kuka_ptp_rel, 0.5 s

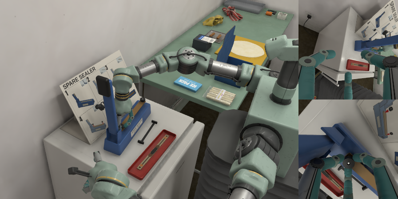R joints 99 -7 -114 49 -89 88 -83, 596 67 100, 0 7 -100, 30 -95 -7, 23, tips 0 -18 146, 17 10 146, -17 10 147. L joints 33 91 -27 107 -77 62 -51, 472 408 222, 53 -54 -65, 50 -42 76, 63, tips 0 40 146, 34 -20 147, -34 -20 147. Torso joints 370. Base. Camera 103 903 968, 32 -74 -59, -90 -44 6

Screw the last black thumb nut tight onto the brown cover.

R: PTP_REL {A1 -0.01, A2 -0.17, A3 -0.16, A4 -0.35, A5 0.10, A6 0.29, A7 52.58}
R: GRIP(6.7)
R: SET_thumb({thumb_x 0.0, thumb_y 2.8, thumb_z -1.4})
R: SET_index({index_x -2.4, index_y -0.9, index_z -1.1})
R: SET_middle({middle_x 2.3, middle_y -1.7, middle_z -1.5})
L: PTP_REL {A1 -0.02, A2 0.01, A3 -0.02, A4 -0.05, A5 0.07, A6 -0.01, A7 -0.08}
L: GRIP(63.6)
